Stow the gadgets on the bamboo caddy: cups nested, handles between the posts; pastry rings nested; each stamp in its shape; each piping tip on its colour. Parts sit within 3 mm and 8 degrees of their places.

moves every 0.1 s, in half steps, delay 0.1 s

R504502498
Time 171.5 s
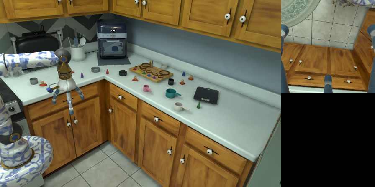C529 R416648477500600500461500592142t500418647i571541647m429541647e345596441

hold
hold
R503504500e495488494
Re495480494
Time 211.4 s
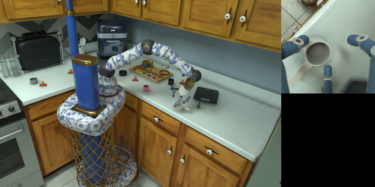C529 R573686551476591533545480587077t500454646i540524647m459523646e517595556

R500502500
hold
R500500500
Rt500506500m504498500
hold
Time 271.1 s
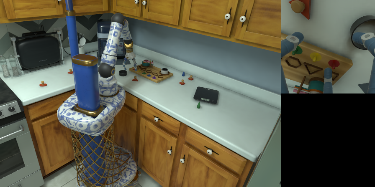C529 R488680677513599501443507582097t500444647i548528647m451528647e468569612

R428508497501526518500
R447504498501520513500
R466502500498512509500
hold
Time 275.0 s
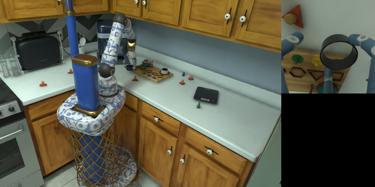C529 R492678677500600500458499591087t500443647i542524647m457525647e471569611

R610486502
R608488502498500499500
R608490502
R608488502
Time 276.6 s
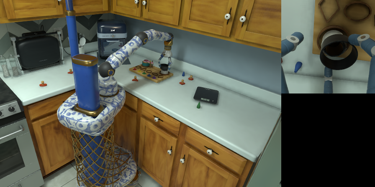C529 R565673677500600500458500591087t500443647i542524647m457525647e507599621

hold
hold
R500498500
hold
hold
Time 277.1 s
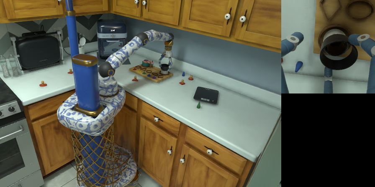C529 R566673677500600500458500591087t500443647i542524647m457525647e508600621

R502506501
R503512500498500499500
R503514500
R500512500
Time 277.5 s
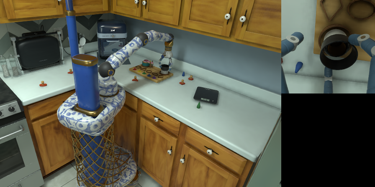C529 R567675678501600499458501591087t500443647i542524647m457525647e508601622

R500508500
R500508500
R500508500
R500510500
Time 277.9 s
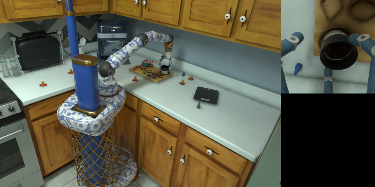C529 R567677678501600499458501591087t500443647i542524647m457525647e508602622

R500518500
R500526500
R501530498
R501528498
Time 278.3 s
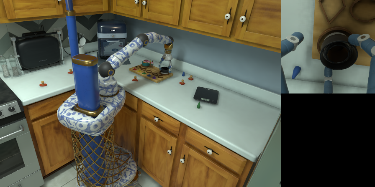C529 R567681678501600499458501591087t500443647i542524647m457525647e509603622

R501520498
R500512500
hold
hold
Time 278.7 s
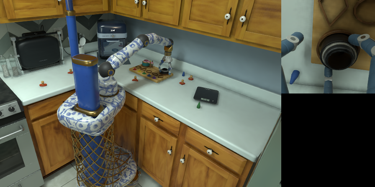C529 R567685677501600499458501591087t500443647i542524647m457525647e509604622

hold
Ri506504500m494504500
hold
Ri506503500m494503500
Ri506503500m493503500
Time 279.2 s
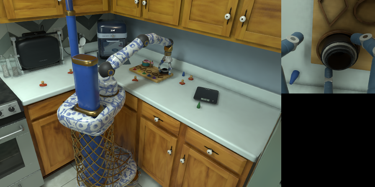C529 R567685677501600499458501591094t500443647i547527647m453528647e509604622

Ri506503500
hold
hold
hold
hold
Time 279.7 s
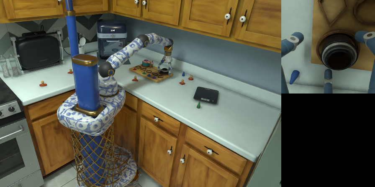C529 R567685677501600499458501591103t500444647i553531647m447531647e509604622

R498488499t500495500
R496474499
R480462500
R460460503
R431466506
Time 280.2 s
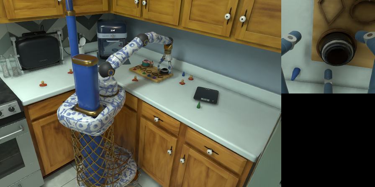C529 R565681677501600499458501591106t500439647i553531647m447531647e508601622

R408476507499500502500
R392490508
R388500507
R387504509
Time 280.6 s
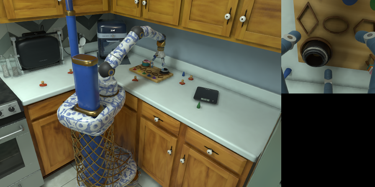C529 R548676679501600499458501591106t500439647i553531647m447531647e498588619

R389504510
R389504510
R387504509
R388504507
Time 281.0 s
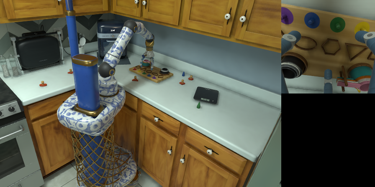C529 R524677681501600499458501591106t500439647i553531647m447531647e486579618

R390504508
R389504510502500501500
R387504509
R387504509
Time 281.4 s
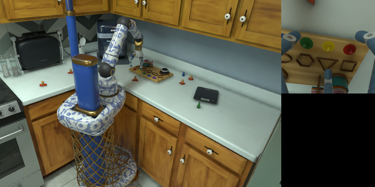C529 R501678683501600499458501591106t500439647i553531647m447531647e476574617

R389504510
R390504511
R389506510
R390506508
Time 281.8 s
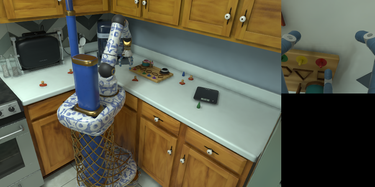C529 R477679685501600500458501591106t500439647i553531647m447531647e467571617

R388504507
R389504510
R389504510
R389504510
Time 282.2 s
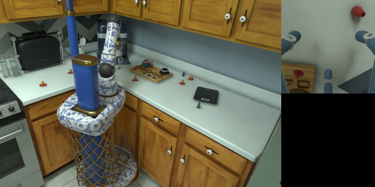C529 R454680687501600499458501591106t500439647i553531647m447531647e459571619

R390504508502500501500
R389504510
R390504508
R397504509
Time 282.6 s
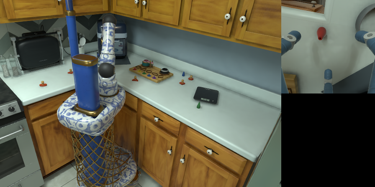C529 R430681689501600500459501591106t500439647i553531647m447531647e450573623

R408504507
R434502506
R460502503
R482500501
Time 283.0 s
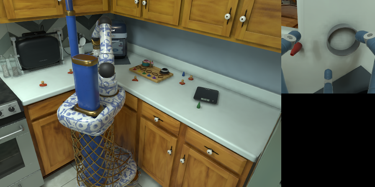C529 R411682690501600499459501591106t500439647i553531647m447531647e442577627

hold
hold
hold
R498508499
R497520498
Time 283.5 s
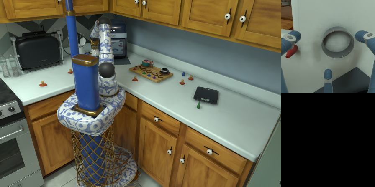C529 R409682691500600500458500591106t500439647i553531647m447531647e441577628

R496538499
R497548500
R498544499
R500530500
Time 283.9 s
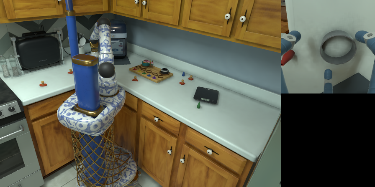C529 R408689690500600499459501591106t500439647i553531647m447531647e440580631

R500514500
hold
hold
hold
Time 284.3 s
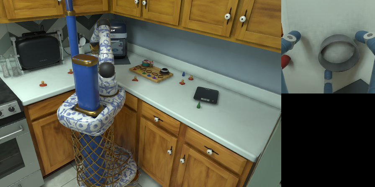C529 R408693690500600500458501591106t500439647i553531647m447531647e439582633

Ri494496500m506496500
hold
Ri494496500m506496500
Ri494497500m506497500
Ri494497500m506497500
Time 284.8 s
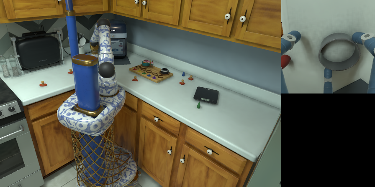C529 R408693690500600500459500591098t500439647i548527647m452527647e439582632

Ri493498500m507497500
Ri493498500
Ri492499500m508499500
Ri492500500m508500500
Ri491501500
hold
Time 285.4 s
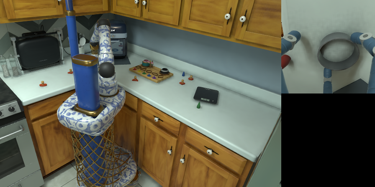C529 R408693690500600500459500591096t500438647i547526647m453526647e439582632

hold
hold
hold
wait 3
R500488500
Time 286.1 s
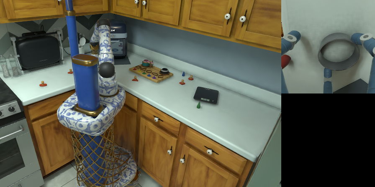C529 R408693690500600500458500591097t500438647i546528647m453526647e439582632

R506472499
R521458498
R540452497
R564450495
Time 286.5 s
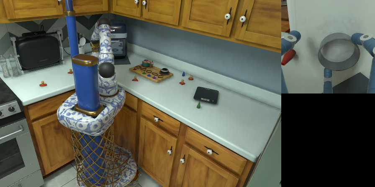C529 R411687690500600500458500591097t500438647i546528647m453526647e441579630

R580454492
R598468492
R609484490
R611492490
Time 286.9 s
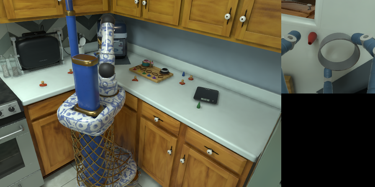C529 R429679689500600500458500591097t500438647i546528647m453526647e449573623

R611494490
R613494491
R613494491
R614494490
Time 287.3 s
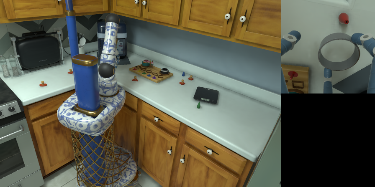C529 R452677687500600500458500591097t500438647i546528647m453526647e457570618

R614494490e545500489
R613492491
R613492491
R611494490498500499500
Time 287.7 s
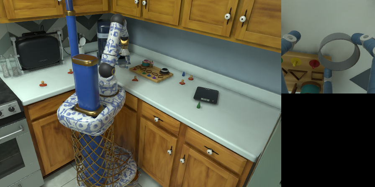C529 R476676685500600500458500591097t500438647i546528647m453526647e466570616

R613494491
R613494491
R613494491
R613492491
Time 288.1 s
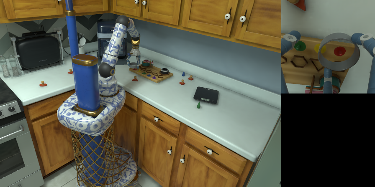C529 R500675683500600500458500591097t500438647i546528647m453526647e475572615

R613494491
R613494491
R611494490
R611492490
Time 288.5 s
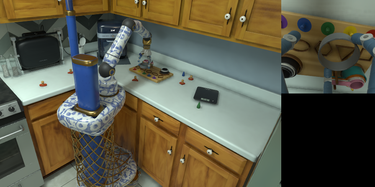C529 R524673681500600499458500591097t500438647i546528647m453526647e485577616

R613492491
R613494491
R611496490
R602500490
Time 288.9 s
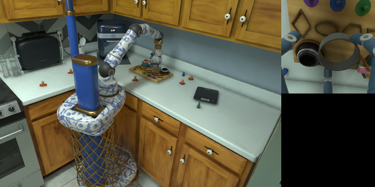C529 R547672679500600499458500591097t500438647i546528647m453526647e496586618

R586504494
R562508496
R541506498
R524504498
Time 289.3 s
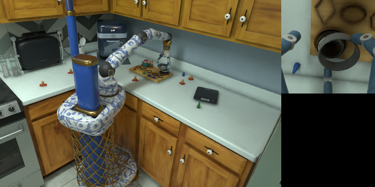C529 R564673678500600500458500591097t500438647i546528647m453526647e506597620

R516502499
R507502500
R504500501
hold
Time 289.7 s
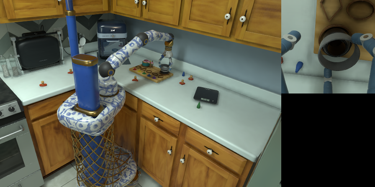C529 R566674677500600500458500591097t500438647i546528647m453526647e508601621

R500500500
hold
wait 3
R499506502498500499500
R499514502
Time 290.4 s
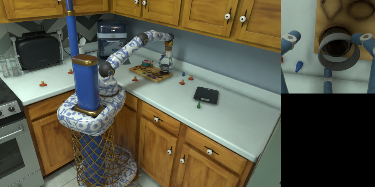C529 R567674677501600500458500591097t500438647i546528647m453526647e508601621

R499518502498500499500
R500518500
R500514500
R500510500
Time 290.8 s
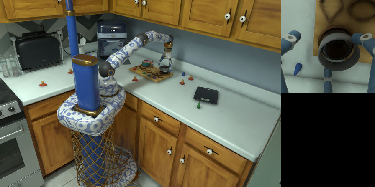C529 R566678678501600499458502591097t500438647i546528647m453526647e508602622

R500508500
R500510500
R501516498
R501522496
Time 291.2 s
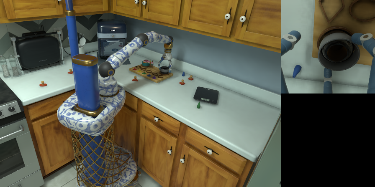C529 R566680678501600499458502591097t500438647i546528647m453526647e508602622

R500526497
R500524500
R500518500
R500510500
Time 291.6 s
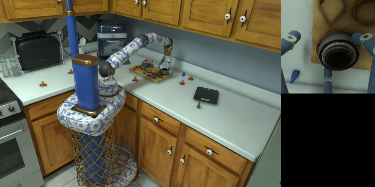C529 R567685677501600499458502591097t500438647i546528647m453526647e509603622

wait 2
R500500500
hold
Ri506504500m494504500
hold
Ri506503499m494503499
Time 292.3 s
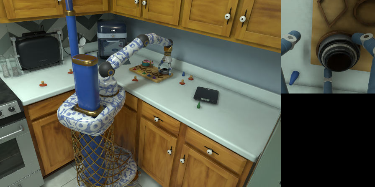C529 R567686677501600499458502591100t500438647i548529647m451528647e509604622

Ri507503499m494503499
Ri504501500
Rm498502500
hold
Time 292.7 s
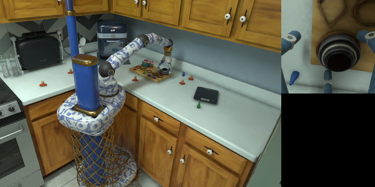C529 R567686677501600499458502591110t500439647i555532647m445532647e509604622

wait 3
R500486500t500506500i496498500m505497500
R496472499t500511500i491495500m510494500
R479458495499502502500t500511500i491494500m510494500
R459454488497504500500i491494500m510494500
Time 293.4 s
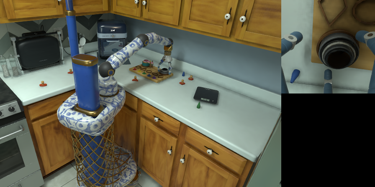C529 R566683677501600499458502591101t500444647i552530647m449530647e509603622

R433462483497506500500i490494500m510494500
R411474477499508502500t500502500i490494500m510494500
R396488473499510502500t500504500i490494500m510494500
R391496472496510502500t500509500i489494500m511494500
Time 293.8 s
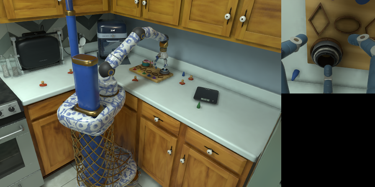C529 R554676674501600498462502592078t500451647i540523647m461522647e500589618

R389502473496510502500t500512500i489494500m511494500
R389504473496508502500t500512500i489494500m511494500
R388504470496508502500t500512500i495497500m505497500
R389502473496510502500t500512500i495497500m505497500
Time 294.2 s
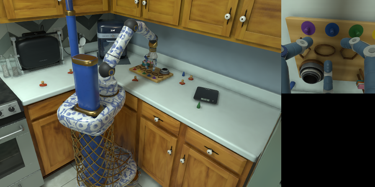C529 R531676668501600496469504595051t500463647i528516647m473516647e487576612

R389502473498510503500t500502500i495497499m504498499
R389504473498510503500t500504498i490494497m510494497
R389504473496510502500t500501500i499499500m501500500
R389504473496510502500t500505499i497498499m503499499
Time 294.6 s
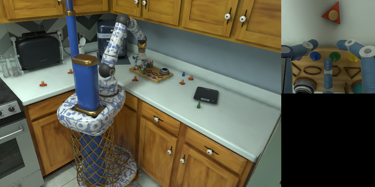C529 R507676663500600495475505597036t500471646i521512646m479512646e475568606

R389502473496510502500t500500501i503502501m496502501
R389502473496510502500i500501500m499500500
R389502473496508502500t500501501i502501501m497501501
R389504473496508502500
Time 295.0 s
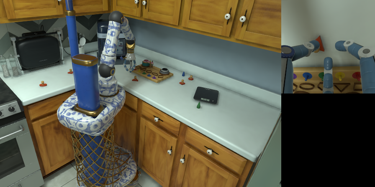C529 R484677657500600493482507598033t500473646i521512646m480512646e464563600

R390504474498510503500
R390504474498510503500
R389502473496510502500
R387502474496510502500
